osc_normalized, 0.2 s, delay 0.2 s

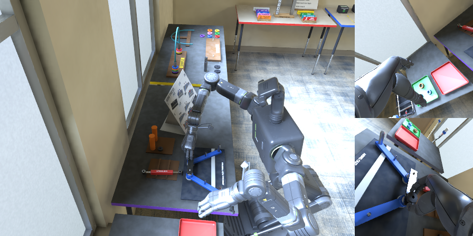R 462 -88 93, 0 0 -100, 41 91 0, 30, tips 14 24 125, 24 69 125, 6 69 126, -11 43 56, -22 42 51. L 451 460 372, 0 0 -100, -98 21 0, 96, tips 15 12 123, 21 -106 124, 4 -106 125, -13 -107 122, -28 -104 102. Base. Camera 664 1043 1313, -8 -77 -63, -99 10 0

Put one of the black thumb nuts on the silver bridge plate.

[0.001, 0.002, 0.001, 0.004, 0.001, 0.413, 0.09, 0.000, -0.015, 0.000, -0.001, 0.029, 0.000, 0.000, 0.023, 0.000, -0.001, -0.002, 0.023, -0.001, -0.004, 0.016, 0.002, 0.000, -0.001, 0.000, 0.000, 0.000, -1.00, 0.000, 0.000, 0.000, 0.000, 0.000, 0.000, 0.000, 0.000, 0.000, 0.000, 0.000, 0.000, 0.000, 0.000, 0.000, 0.000, 0.000, 0.000]
